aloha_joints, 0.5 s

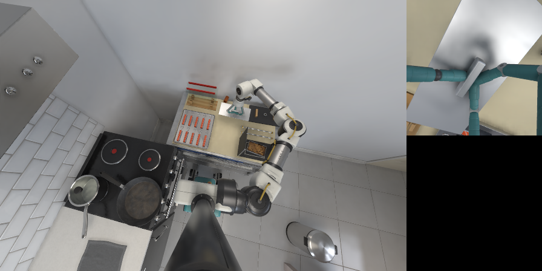R joints 91 33 -100 68 -87 82 40, 635 -161 79, -1 0 -100, -100 8 1, 6, tips 0 -18 166, 4 2 167, -5 2 167. Torso joints 404. Camera 46 0 1043, 35 6 -93, 14 -99 0
[1.583, 0.577, -1.737, 1.189, -1.512, 1.423, 0.690, 0.03, 0.000, -0.018, 0.166, 0.004, 0.002, 0.167, -0.005, 0.002, 0.167, 0.404]

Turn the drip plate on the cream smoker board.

[1.462, 0.498, -1.753, 1.053, -1.554, 1.306, 0.646, 0.02, 0.000, -0.012, 0.163, -0.005, -0.003, 0.161, 0.004, -0.003, 0.161, 0.404]
